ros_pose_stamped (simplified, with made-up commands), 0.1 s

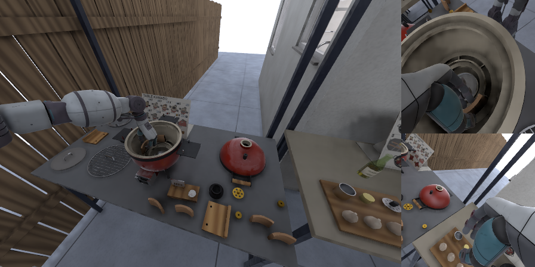R 425 -521 499, 0 0 -100, 94 34 0, 32, tips 21 32 153, 34 84 155, 9 84 154. L 633 504 155, -1 42 -91, 10 90 42, 19, tips 21 -36 152, 34 -78 154, 10 -75 153. Base. Head 16 41. Camera 184 24 734, 72 21 -66, 28 -96 0
right_pose: {position: {x: 0.4246, y: -0.5213, z: 0.4994}, orientation: {x: 0.572, y: 0.820, z: 0.000, w: 0.002}}
right_gripper: {position: 0.0316}
right_thumb: {thumb_x: 0.0213, thumb_y: 0.0320, thumb_z: 0.1531}
right_index: {index_x: 0.0340, index_y: 0.0843, index_z: 0.1550}
right_middle: {middle_x: 0.0087, middle_y: 0.0837, middle_z: 0.1543}
left_pose: {position: {x: 0.6328, y: 0.5036, z: 0.1549}, orientation: {x: -0.046, y: -0.975, z: -0.217, w: 0.017}}
left_gripper: {position: 0.0195}
left_thumb: {thumb_x: 0.0213, thumb_y: -0.0364, thumb_z: 0.1522}
left_index: {index_x: 0.0336, index_y: -0.0776, index_z: 0.1541}
left_middle: {middle_x: 0.0097, middle_y: -0.0749, middle_z: 0.1534}
base: {forward: 0.0000, left: 0.0000, turn_left: 0.000}
head: {pan: 0.287, tilt: 0.721}

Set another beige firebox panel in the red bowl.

right_gripper: {position: 0.0313}
right_thumb: {thumb_x: 0.0218, thumb_y: 0.0324, thumb_z: 0.1528}
right_middle: {middle_x: 0.0087, middle_y: 0.0839, middle_z: 0.1543}
left_pose: {position: {x: 0.6330, y: 0.5032, z: 0.1639}, orientation: {x: -0.046, y: -0.975, z: -0.217, w: 0.017}}
left_gripper: {position: 0.0201}
left_thumb: {thumb_x: 0.0214, thumb_y: -0.0361, thumb_z: 0.1523}
left_index: {index_x: 0.0336, index_y: -0.0777, index_z: 0.1541}
left_middle: {middle_x: 0.0097, middle_y: -0.0750, middle_z: 0.1533}
base: {forward: 0.0000, left: 0.0001, turn_left: 0.000}
head: {pan: 0.286, tilt: 0.721}
